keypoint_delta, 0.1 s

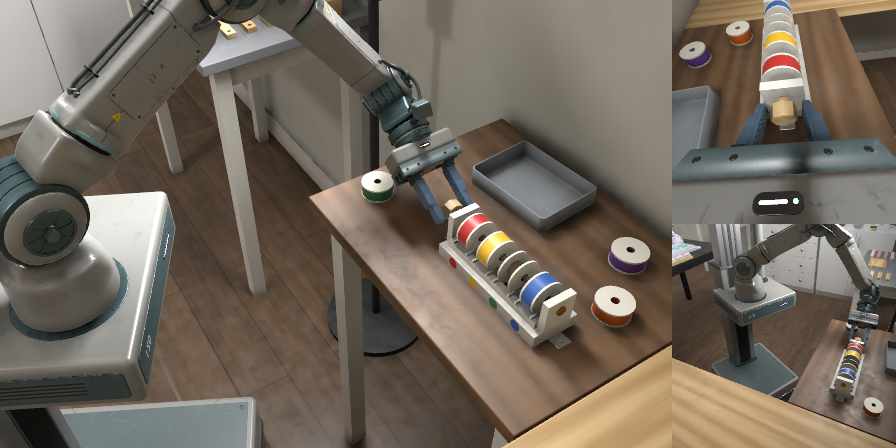R 150 753 832, 43 53 -73, -87 3 -50, 43. Camera 1591, -3 68 73, 100 4 0

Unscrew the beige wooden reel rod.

R479506489537465522546512527
